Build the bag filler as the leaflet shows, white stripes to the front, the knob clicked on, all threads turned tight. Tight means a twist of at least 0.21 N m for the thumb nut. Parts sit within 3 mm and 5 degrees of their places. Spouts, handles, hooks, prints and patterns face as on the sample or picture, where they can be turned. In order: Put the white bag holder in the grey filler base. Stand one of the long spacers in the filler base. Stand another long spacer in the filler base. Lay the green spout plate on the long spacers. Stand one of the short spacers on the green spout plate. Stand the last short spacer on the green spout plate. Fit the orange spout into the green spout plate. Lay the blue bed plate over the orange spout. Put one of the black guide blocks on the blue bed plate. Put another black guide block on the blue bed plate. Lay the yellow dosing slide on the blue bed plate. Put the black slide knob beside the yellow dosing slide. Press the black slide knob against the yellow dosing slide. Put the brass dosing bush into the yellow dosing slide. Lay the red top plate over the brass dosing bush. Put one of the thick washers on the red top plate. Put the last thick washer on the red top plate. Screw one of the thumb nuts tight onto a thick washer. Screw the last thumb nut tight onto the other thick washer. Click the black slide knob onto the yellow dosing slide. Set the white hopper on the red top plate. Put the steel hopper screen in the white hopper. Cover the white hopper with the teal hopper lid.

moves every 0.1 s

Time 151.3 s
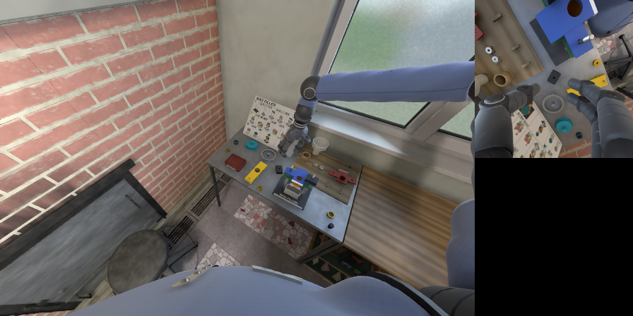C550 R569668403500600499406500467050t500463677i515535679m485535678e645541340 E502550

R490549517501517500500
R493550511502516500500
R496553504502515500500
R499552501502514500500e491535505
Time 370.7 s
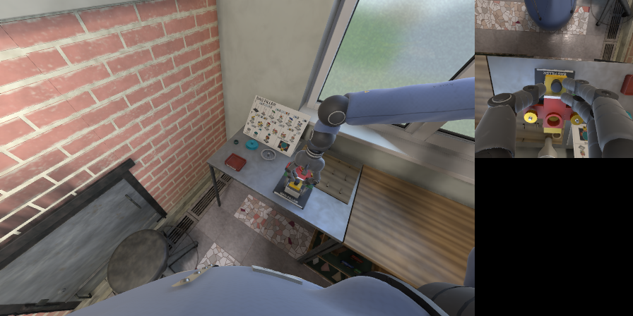C550 R569660353500600499419501559027t500475677i515524678m485524678e662534321 E502550

R499511500t500501500i500501500m500499500e501506500
R499510500t500503499i500498499m500498499e501507500
R499508499t500499500i500499500m500499500e502506499
R499504499
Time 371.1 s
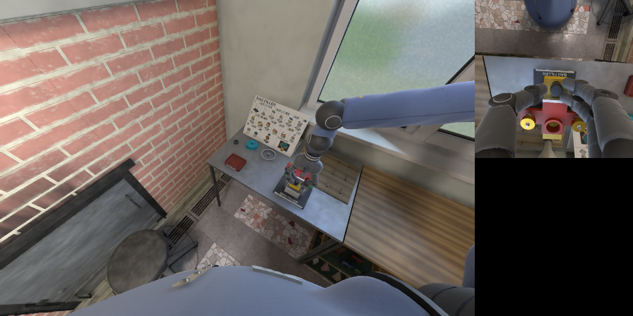C550 R569665353500600499419501559024t500477676i515523678m485523678e661536323 E502550

Rm500500501
hold
Rt500503500i500497500m500496500
Rt500504500i500496500m500494499
Ri500496500
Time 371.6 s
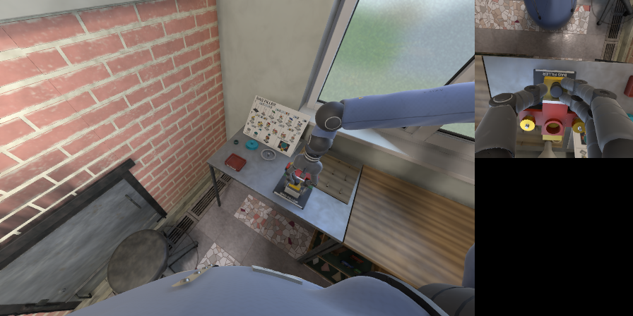C550 R569665353500600499419501559020t500478676i515521678m485520678e661536323 E502550

Rt500504500i500496500m500495500
Rt500504500i500495500m500496500
Rt500499500i500499500m500496500
Rt500501499i500499499m500499499
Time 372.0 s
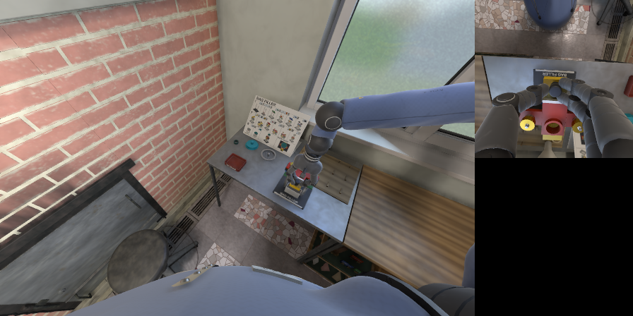C550 R569665353500600499419501559015t500480677i515518678m485517678e661536323 E502550

Rt500502499i500499499m500499499
Rt500504499i500498499m500499499
hold
hold
R498498498
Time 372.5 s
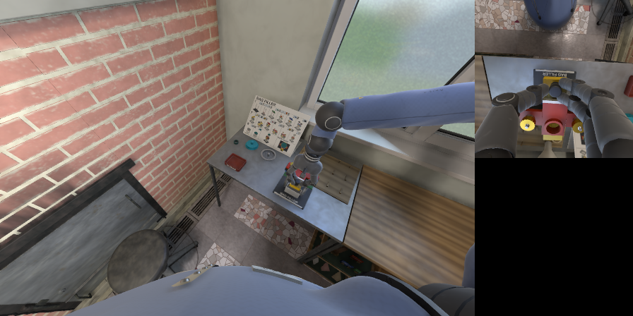C550 R569665353500600499419501559014t500481676i515518678m485517678e661536323 E502550

hold
R497498498
R497499497
R497498497
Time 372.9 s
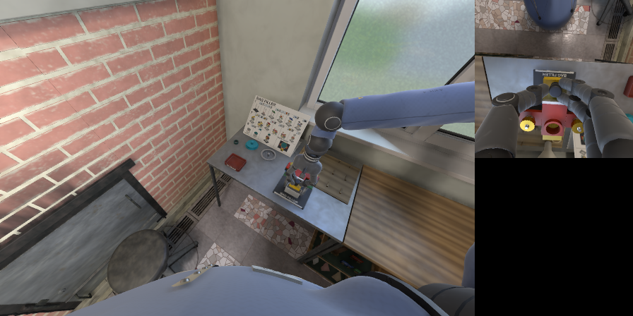C550 R568665353500600499419501559014t500481676i515518678m485517678e661536323 E502550

hold
R498497499
R499496499
R499495499
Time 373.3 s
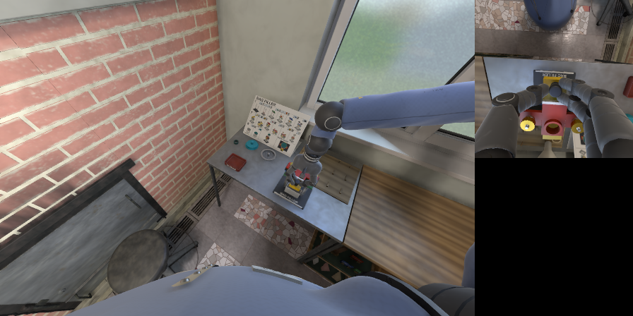C550 R568664352500600499419501559014t500481676i515518678m485517678e661536323 E502550

R499496499
R498497499
hold
hold
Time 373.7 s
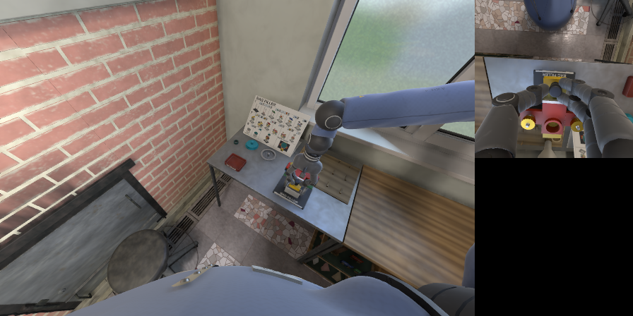C550 R568663352500600499419501559014t500481676i515518678m485517678e661536323 E502550

hold
hold
R499500498
R499501499
R499501499
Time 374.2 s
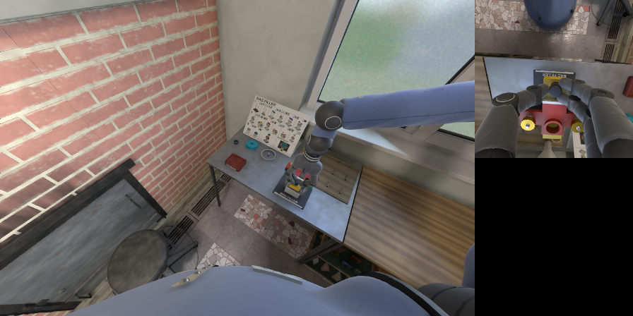C550 R568664352500600499419501559014t500481676i515518678m485517678e661536323 E502550

hold
hold
hold
Rt500501500i500499500
Rt500501500i500499500m500499500
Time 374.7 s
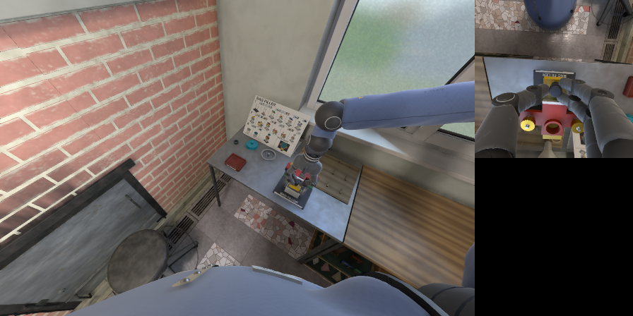C550 R568664352500600499419501559015t500480676i515518678m485517678e661536323 E502550

Rt500498500i500502500m500502500
Rt500497500i500503500m500503500
Rt500496500i500504500m500504500
Rt500498500m500504500
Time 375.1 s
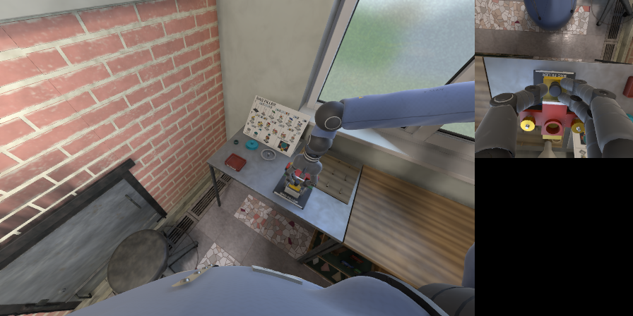C550 R568664352500600499419501559020t500478676i515521678m485519678e661536323 E502550

Rt500499500
Rt500499500m500502500
hold
Rm500501500
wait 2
R499493499
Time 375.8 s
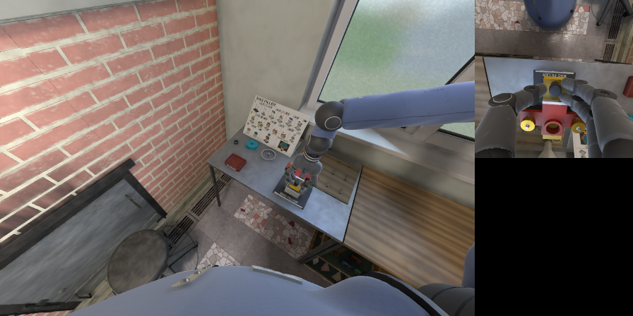C550 R568664352500600499419501559024t500476676i515523678m485523678e661536323 E502550

R499486499
R497477500
R494472502
R486481508e493489507
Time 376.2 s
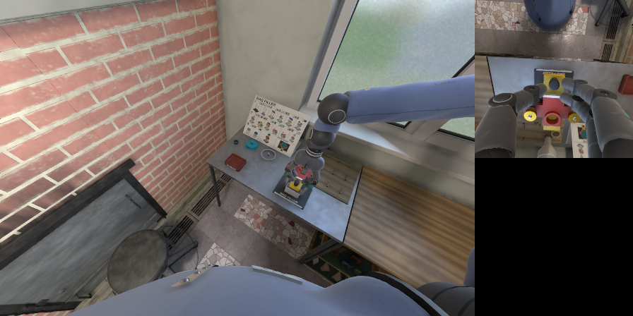C550 R567656353500600500419500559024t500476676i515523678m485523678e661532322 E502550

R480495512500500500500e487495515
R484506510e488502514
R492509505
R498505500
